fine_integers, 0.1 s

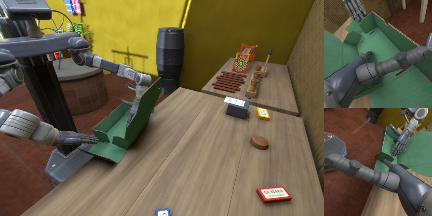R 561 -272 840, -1 -11 -99, 4 99 -11, 96, tips 122 1 31, 27 144 96, 5 153 103, -18 146 97, -39 123 85. L 605 100 786, -1 17 -98, -16 97 17, 96, tips 122 -1 31, 27 -144 97, 4 -156 99, -18 -145 97, -38 -123 85. Base. Camera 1078 -469 1334, -41 74 -53, 87 49 1
56114,-27206,84031,-678,-31318,1702,9600,12176,106,3110,2710,14432,9621,450,15314,10273,-1766,14568,9695,-3858,12343,8485,60547,9975,78601,2553,-31191,-2731,9600,12176,-54,3129,2686,-14358,9653,415,-15564,9898,-1763,-14462,9747,-3833,-12301,8470,0,0,0

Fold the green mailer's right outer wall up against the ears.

58049,-27391,83983,1,-31296,2958,9600,12173,95,3107,2726,14636,9337,451,15587,9825,-1779,14772,9409,-3843,12309,8422,60372,10336,77614,2529,-30879,-3762,9600,12175,-47,3136,2702,-14413,9598,366,-14069,11392,-1773,-14465,9741,-3840,-12305,8465,16,2,2
